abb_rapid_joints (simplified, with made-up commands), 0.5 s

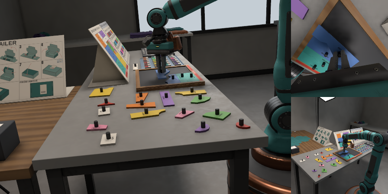R joints 0 -6 116 0 69 110, 577 1 62, 0 0 -100, 94 -34 0, 11. Camera 378 1248 331, 21 -93 -30, -98 -19 -9
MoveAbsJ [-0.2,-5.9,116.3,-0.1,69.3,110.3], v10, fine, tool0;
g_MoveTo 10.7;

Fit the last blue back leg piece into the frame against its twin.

MoveAbsJ [-0.4,-5.5,117.6,-0.1,67.8,110.0], v30, fine, tool0;
g_MoveTo 7.8;
